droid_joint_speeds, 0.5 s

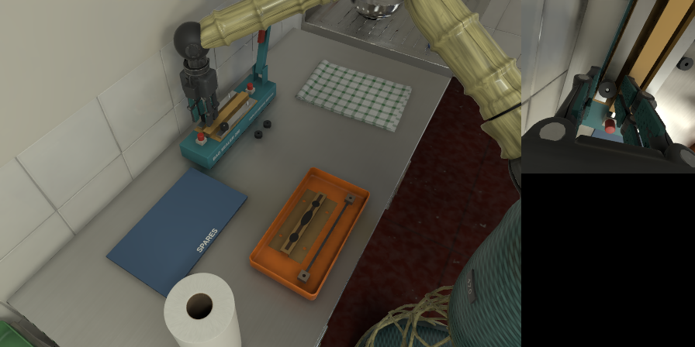R joints 126 39 38 81 -57 -71 -55, 860 -378 92, -1 0 -100, -98 20 1, 33. Torso joints 607. Base. Camera 520 365 832, 15 -60 -78, -97 -23 -1

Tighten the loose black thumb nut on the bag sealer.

[0.11, -0.13, -0.27, 0.00, 0.22, 0.14, 1.51, 0.87, 0.001, 0.000, 0.000, 0.000]
